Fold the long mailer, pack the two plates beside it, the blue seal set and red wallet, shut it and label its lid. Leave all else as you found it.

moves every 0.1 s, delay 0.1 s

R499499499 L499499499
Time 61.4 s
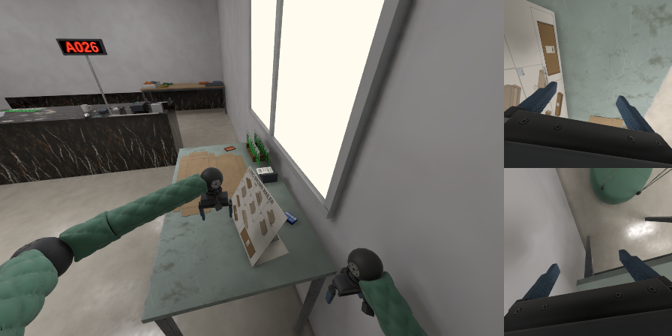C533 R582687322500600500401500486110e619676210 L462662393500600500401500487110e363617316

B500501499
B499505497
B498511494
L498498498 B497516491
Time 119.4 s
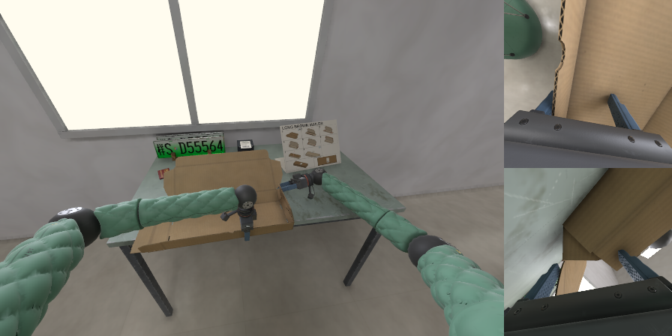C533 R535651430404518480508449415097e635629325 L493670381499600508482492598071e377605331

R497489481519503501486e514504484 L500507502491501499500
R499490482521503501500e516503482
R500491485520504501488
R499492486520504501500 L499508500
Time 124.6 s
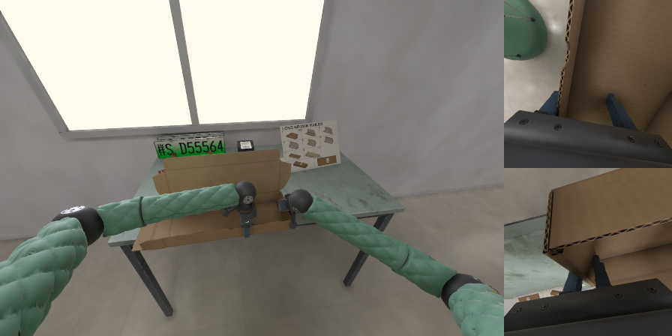C533 R539662410487577562401497483019e647640303 L494669384499600503483497598070e378605334

R505506499
R505504499
R506502499
R506500499
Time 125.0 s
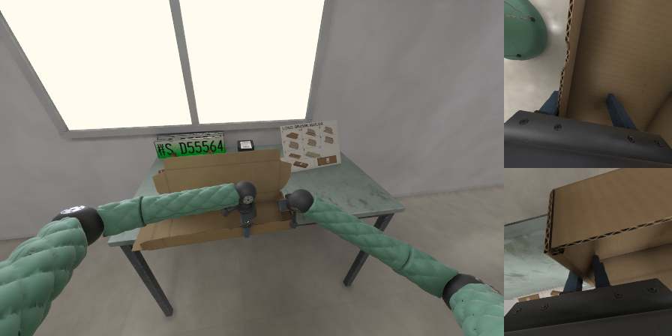C533 R540662409487577562401497483018e647640302 L494669383499600503483497598070e379605333

R506498499
R505497499499500496490
R504496499
R503496499500500497492
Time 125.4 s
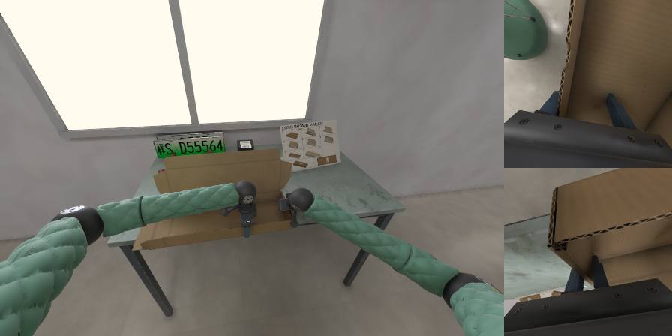C533 R540661409488579561401498483015e647639302 L494669383499600503483497599070e378605333

R502496499500500498493
R501497499500500498495
R500497499500500498495
R500497499500500499495
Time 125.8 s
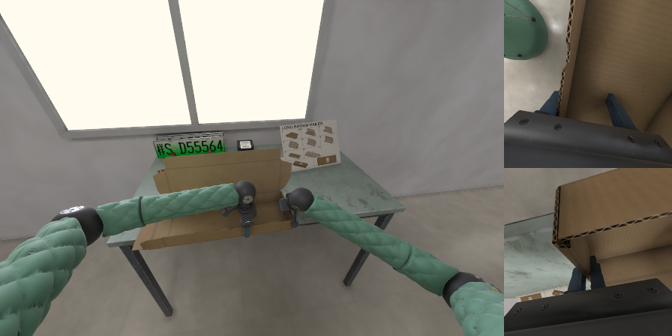C533 R541661409489579561401499484009e647639302 L494669383499600503483497599070e378605333

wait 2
R500502499
R499507498
R499512498
R499517498
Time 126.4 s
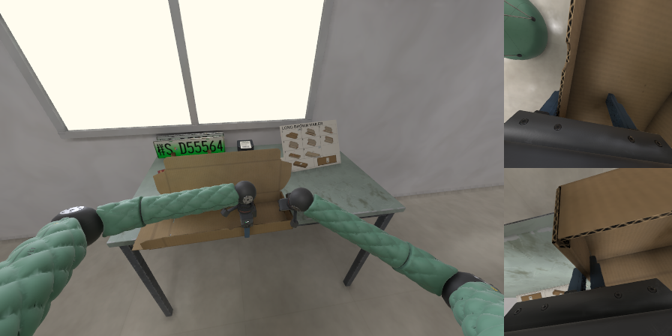C533 R541661409490579561401500484009e647639303 L494669383500600503483497599070e378605333

R498523498
R498527498
R498527498
R498526498
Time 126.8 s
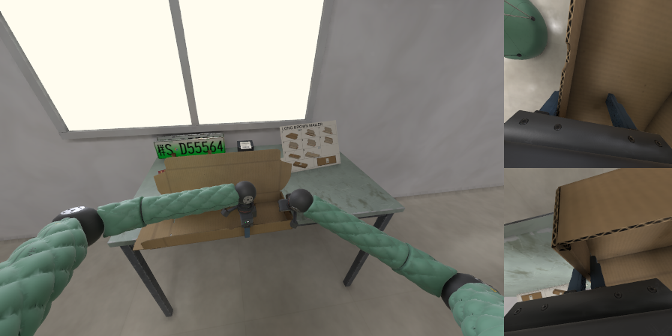C533 R541662410490578562401500484009e647640303 L494670384500600503483497599070e378606334

hold
hold
R498525498
R498524498498499500510 L498504497496500500497
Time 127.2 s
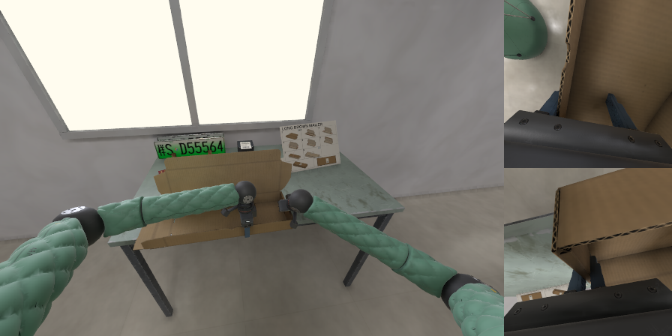C533 R541662410490578562401500484009e647640304 L494669384500600503483497599070e378606334

R498520498498499500506 L498492495
R498515498498500500520 L498476493
R499493500501500500500 L497456492498499499495
R499484497500500500500 L493447491499498499489
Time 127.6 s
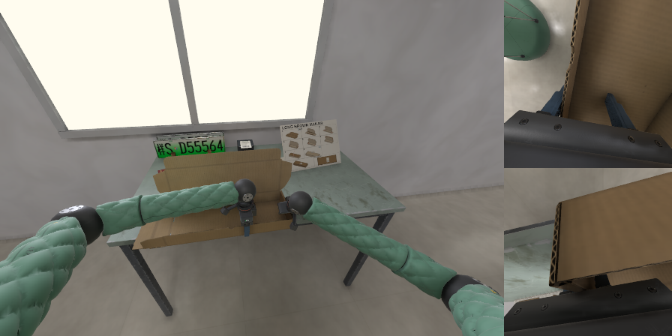C533 R541666408490580560401500483015e646640301 L494666382500600501483499599067e377604333

R500467492497500499500e500487514 L480456491498494498500
R498453490493500498514 L467469494497489496494
R491451489489500498500 L454483496497485494500e461496475
R480458488487500498493 L448490498497483493495
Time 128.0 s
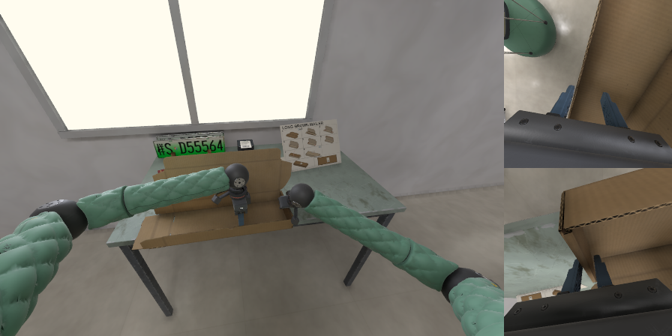C533 R540655406491582556401500483030e647636305 L486648379503600499475502597050e368598330

R465475487486500497500 L446493499496482493500
R453490487486500497494 L446492498496482493494
R447499487486500498500 L448492498497483493500
R448501487487500498495 L448492498497483493494e464497463
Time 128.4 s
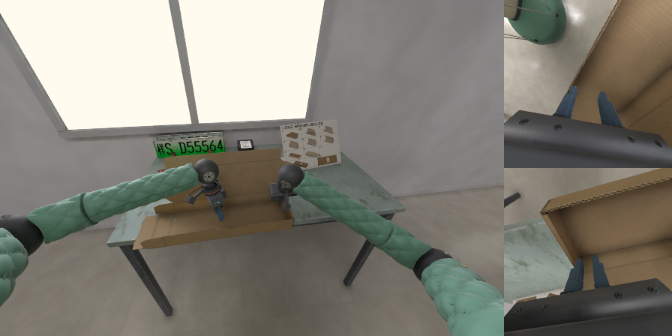C533 R528644401494592540401500483017e634636319 L465645379514599496452510587039e350597315

R447501486487500498500e452495538 L447491498497483493500e465495462
R448500487487500497496e463476543 L448491498497483493495e468495462
R449500488487500497500e467464546 L448491498496483493500e471496462
R449501488487500498494e467462543 L449492499496483493494e474495464
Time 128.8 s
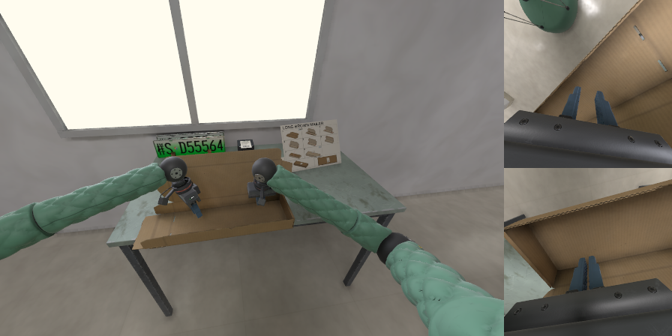C533 R507645396497598522401501483006e616634335 L444641378525597496434520573028e335594298

R450504488487500499500e465461540 L449492499497483494500
R452509488488500499500e465462535 L449492500497483494494
R457520490492500499500e468471527 L450495503497482493500
R464531492496500500500e470493514 L454499506497483493497
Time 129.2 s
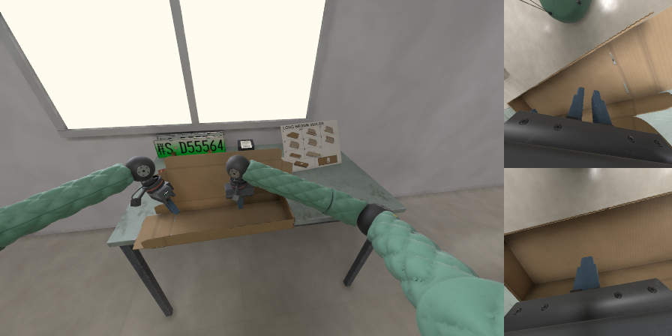C533 R486647392500600504401501483000e603618351 L422638378535594499421530553016e324591280

R470540494e471512503 L461502508496484492500
R476537494 L468503511495485491497
R488523496 L472507512494486490500
R497507499 L474509514494486489500
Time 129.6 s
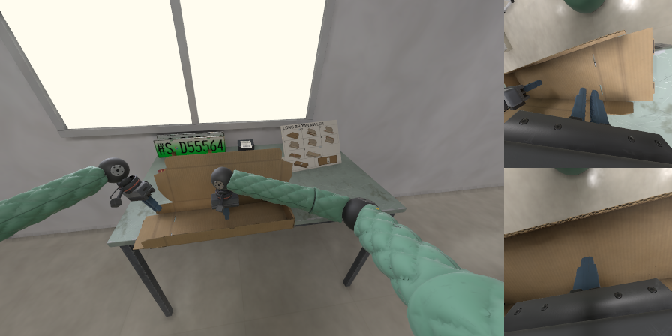C533 R473662389501600500401501483000e594618354 L405639382545589503415542531009e319589270

R501499500 L476509515494486489500
L476511517494486489497
L476512517494486489500
L476513518495486489495
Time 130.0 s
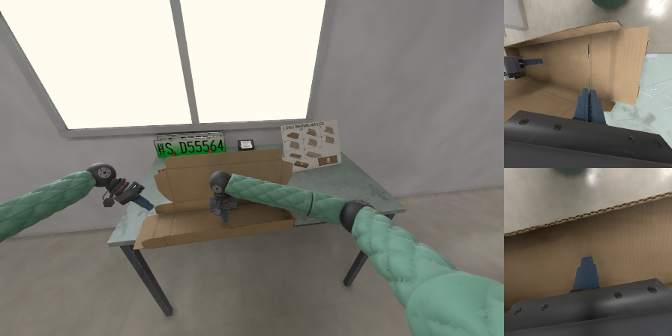C533 R472664389501600500401501483000e593620354 L394644389558581505419558510003e319592267

L476513518495486489500
L479510517495488490500
L488505509497493494500
hold
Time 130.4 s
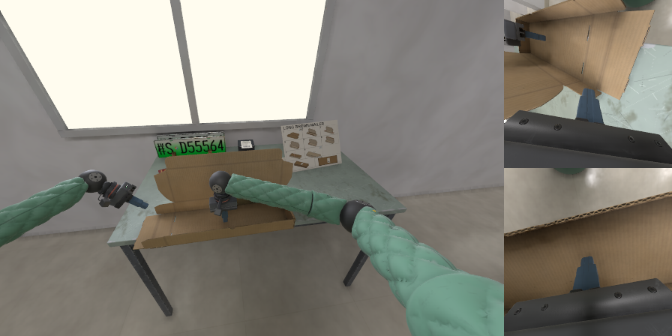C533 R472664389501600500401501483000e593620354 L384649396569572511429570490000e320597266

hold
hold
hold
R501499499
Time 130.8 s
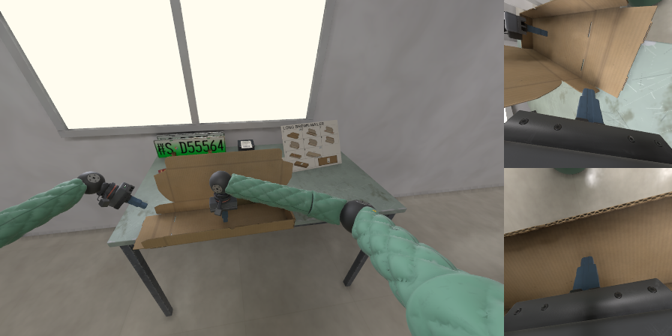C533 R472664389500600500401500483000e593620354 L383650397570570512431571488000e320597266

R502500500 L502497499
L503496498
hold
hold
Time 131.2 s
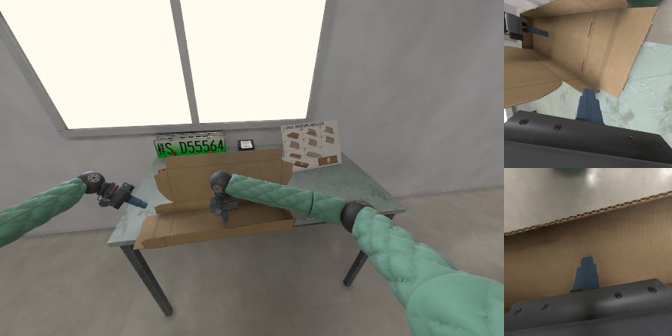C533 R472664389500600500401501483000e593620354 L384649397570570512431571488000e320597266

hold
R501507503 L500511518
R501515507 L503523536e524518542
R502518506 L519527537
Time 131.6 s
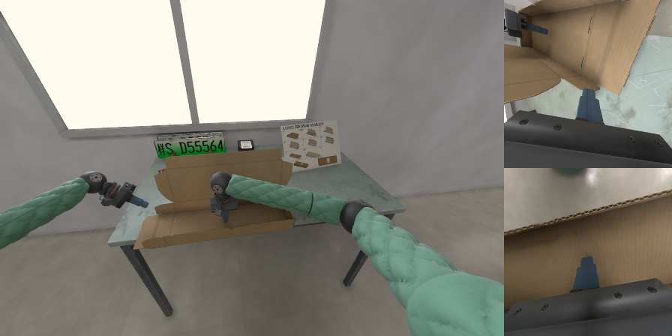C533 R472666391500600500401501483000e593620354 L384652402570570512431571488000e321598269

R502513503 L532521524
R502507499 L531511494500500501500
R501507499500501500500 L523504470
L520501461502500502500
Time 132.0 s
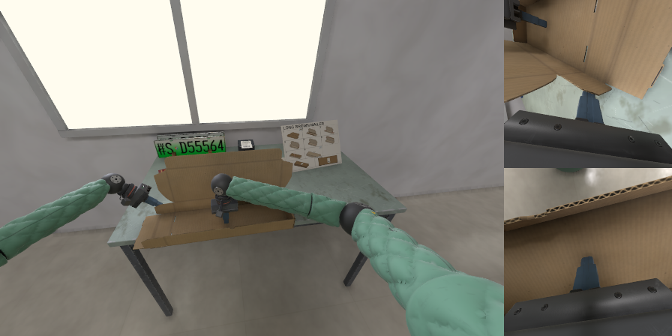C533 R472669392500600500401500483000e592621353 L393660407570571511430571488000e327604279

R500508498500500500500 L524500465504500504500e489495480
L528499476507499508500
L529498486511499511500
L531498494513499513500
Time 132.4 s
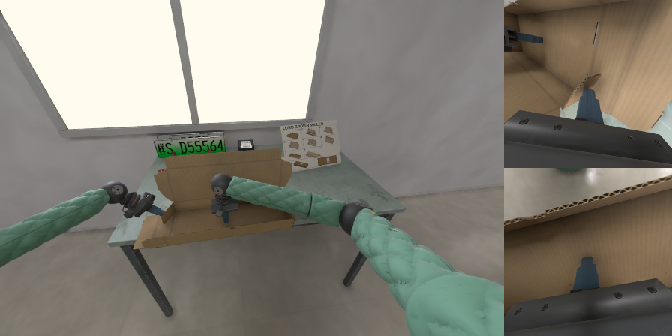C533 R472669392500600500401500484000e592622354 L404660395564575518425566493000e322601269

L531499500513499513500
L531499507513498513500
L528498513513497512500
L527497522512497511500
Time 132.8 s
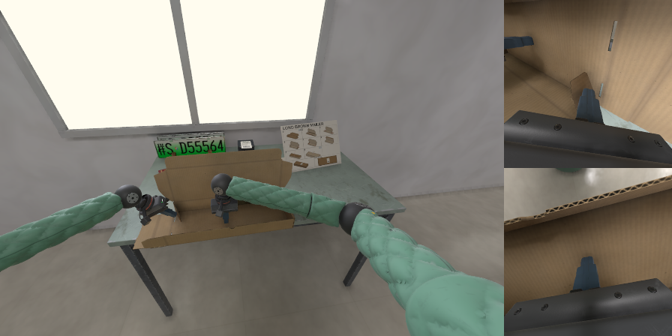C533 R472669392500600500401500484000e592622354 L415661396548581534414551502000e322600270

L521494525509497509500
L510478509
L496461487500500500500e491483494
L484464465496501496500e481477475
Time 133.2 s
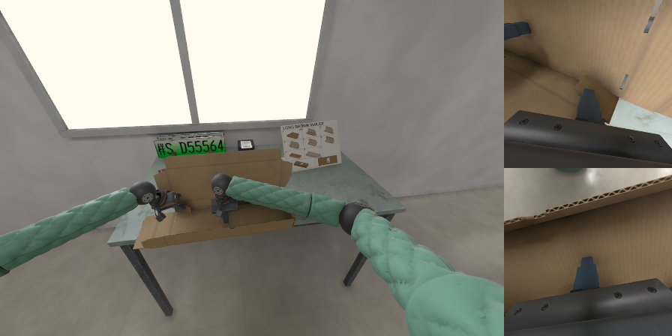C533 R472669392500600500401500484000e592621353 L421655402539581544409542504000e325602277

L481478451493501494500e479479465
L480492444491502494500
L480496443491502494500
L480498442491502493500
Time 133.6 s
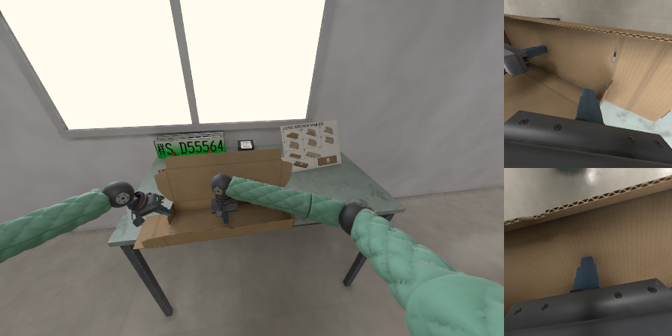C533 R472669392500600500401500484000e592622354 L414648383546582535413549501000e317593263

L480498443491502493500
L480502443490502493500
L482509448491501494500
L487526464494501496500
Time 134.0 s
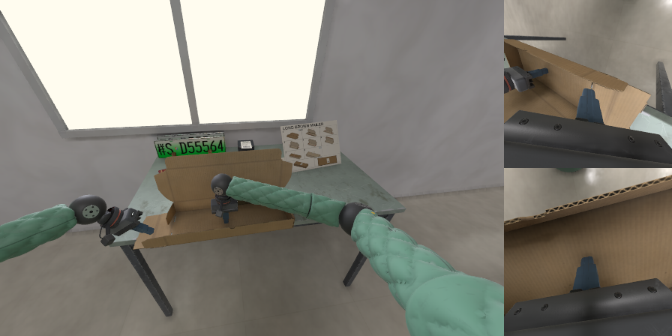C533 R472669393500600500401500484000e592622354 L405648360554581524417556496000e310584244

L493538485
L498530512e505516517
L500513532
L505501542
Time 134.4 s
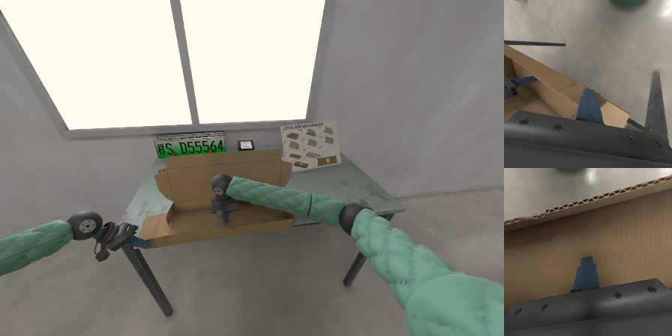C533 R472669393500600500401500484000e592622354 L402660358556580521419558495000e310584239

L513499540499500500500
L523498535497500500500
L531498526494500500500
L539499514493499499500
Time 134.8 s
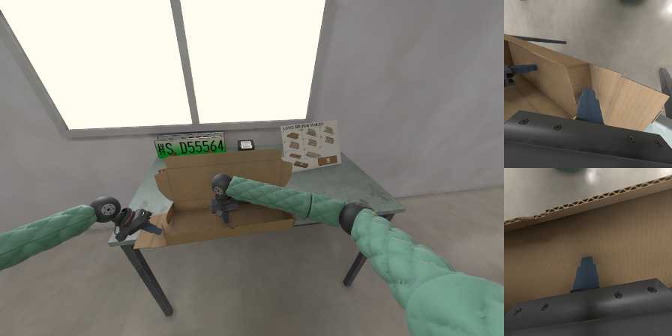C533 R472669393500600500401500484000e592622354 L409660373557580518419558493000e314592254

L543498503494499499500e515513533
L541499489495500499500
L535495482496500499500
L516481489
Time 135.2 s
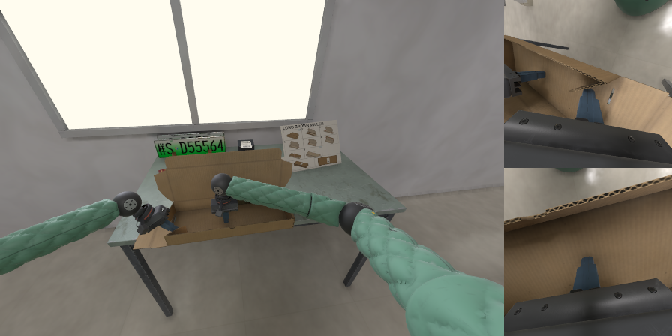C533 R472669392500600500401500484000e592622354 L425660373558581511420559487000e319597265

L496466502501500500500
L476467504504500499500
L465480496506501497500
L458492489509501496500
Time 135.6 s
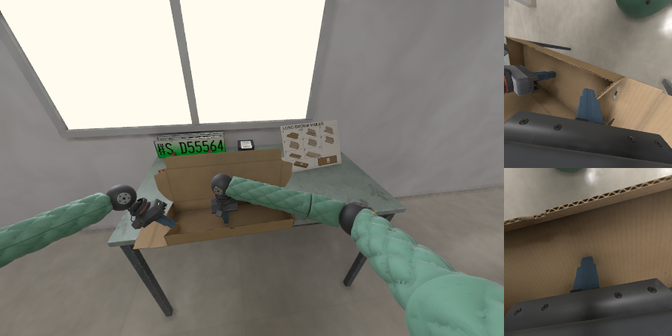C533 R472669392500600500401500484000e592622354 L421650372559580513421560489000e317594264

L456500485510501496500e486484460
L456503484510501496500
L455503485510501496500
L457504485510500496500
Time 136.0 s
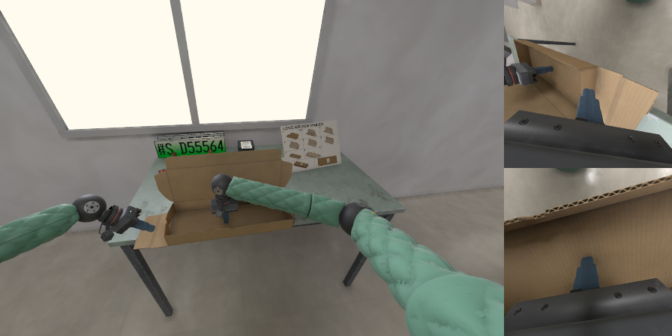C533 R472669393500600500401500484000e592622354 L403650367564574522424566499000e311587246

L458503485510500497500
L475502490506500498500
L490500496
hold
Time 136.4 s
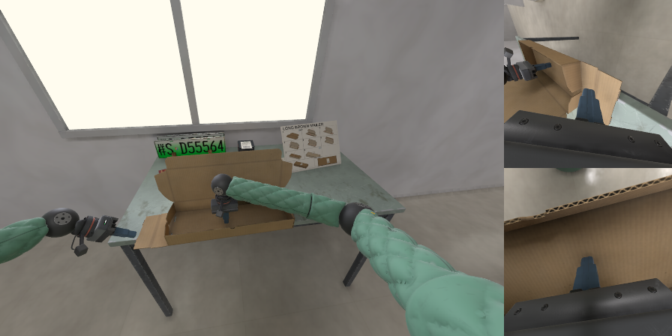C533 R472669393500600500401500484000e592622354 L389652362567568530427568506000e308580232

hold
hold
hold
L486511498506500501500
L472524498512501502500
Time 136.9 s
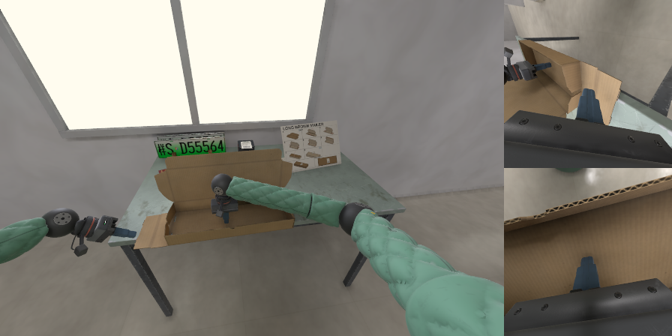C533 R472669393500600500401500484000e592622354 L389652362567568530427568506000e308581232

L469534498513500503500
L479537499510500502500
L492540500
L502540500e505523512
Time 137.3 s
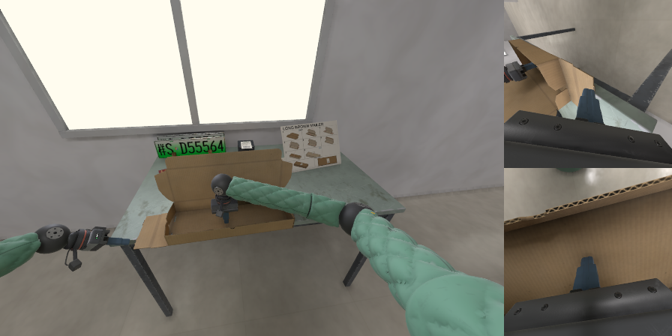C533 R472669393500600500401500484000e592622354 L378664362565565540426565517000e308581228

L512525502e504517514
L518508502
L521499503
L520496502
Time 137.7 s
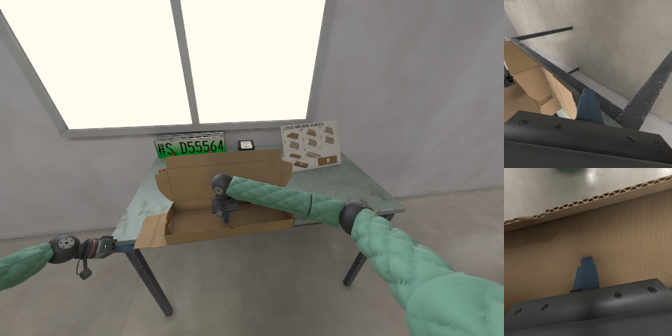C533 R472669393500600500401500484000e592622354 L381675363565564541426564518000e309587231

L513483502
L508469501
L509462502499501498500
L510463504497502496510
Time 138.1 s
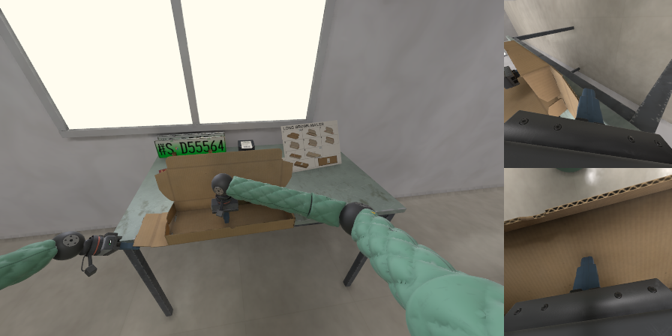C533 R473669393501600500401501484000e593621354 L386670363565564541425564518000e309586232

L511464511495502493507
L512467517494502492521
L513472523494503492500
L514476528494503492538e508517533
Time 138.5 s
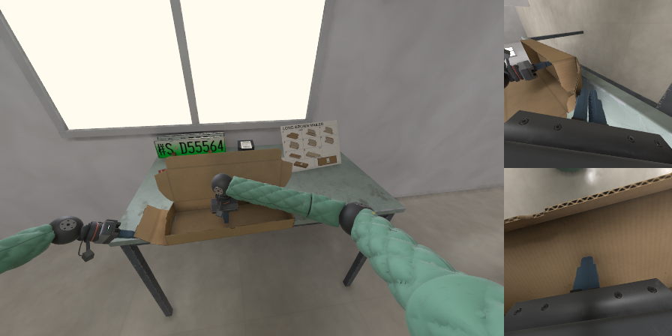C533 R472669393500600500401500484000e592622354 L390656367571561535431571515010e309585234

L516483531495502493500
L515487530496501494500
L510494518
L505496507
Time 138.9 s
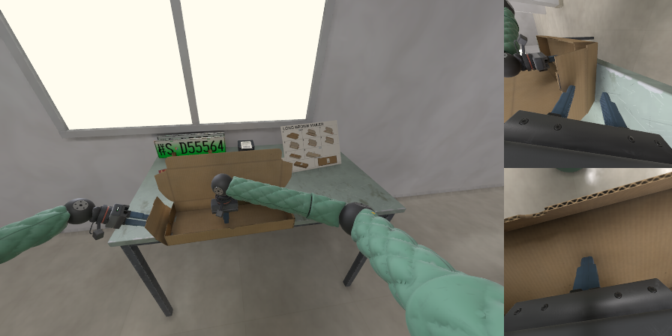C533 R472669393500600500401500484000e592622354 L395649379578556528439578512047e312592246

hold
L501498499
hold
L507498503501500500507
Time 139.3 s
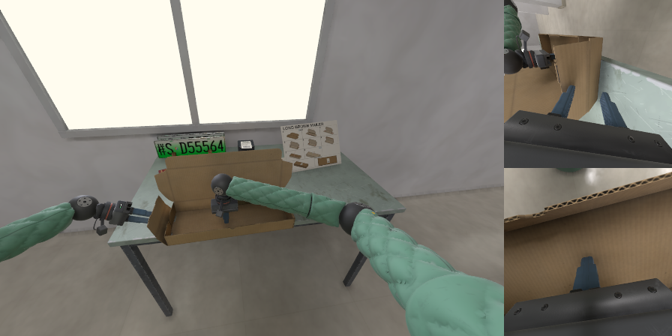C533 R472669393500600500401500484000e592622354 L396649381578556528440579511047e313593248

L520498509503500500500
L531498514504500501511
L535499514505500501500
L531501512505499503500
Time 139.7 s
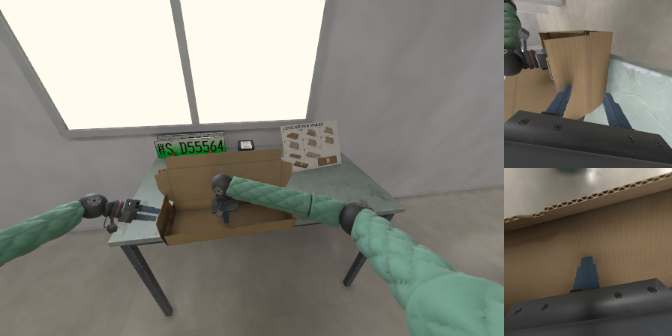C533 R472669393500600500401500484000e592622354 L405648385578555530440578515058e315595252

L523504506505497507500e504501515
L517504503504495511500
L512503501504494515500
L509503500504493517500
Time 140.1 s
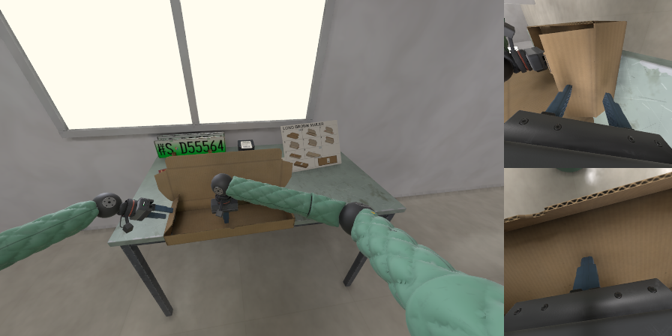C533 R472669393500600500401501484000e592621354 L413650388570561537431570517058e316595257

L508504499504492518500
L507506499504492519500
L506506499504491518500
L505506498504491518496
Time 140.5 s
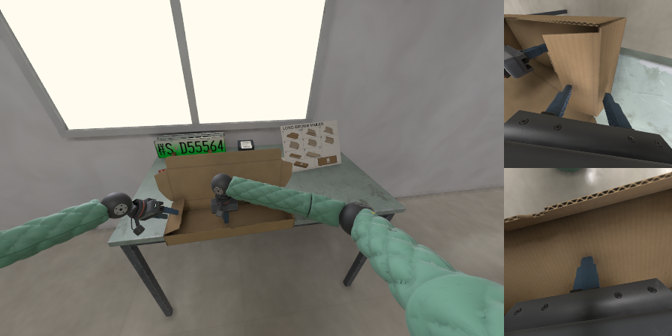C533 R472669393500600500401500484000e592622354 L416652388549573548414550512058e315591260

L505507498504491518500
L504506499503492515500
hold
L500501499
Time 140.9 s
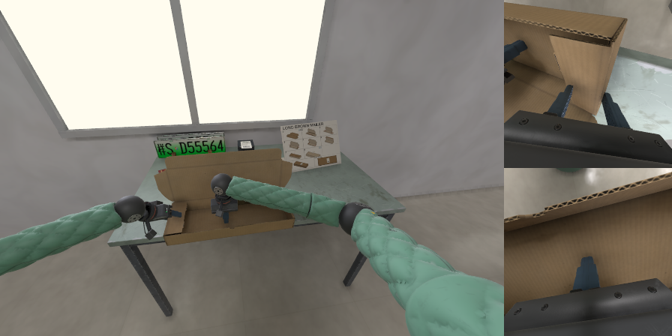C533 R472669393500600500401500484000e592622354 L417654387526578556405530503054e317594265

hold
hold
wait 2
L499506502502496507494
L497513505503491513486
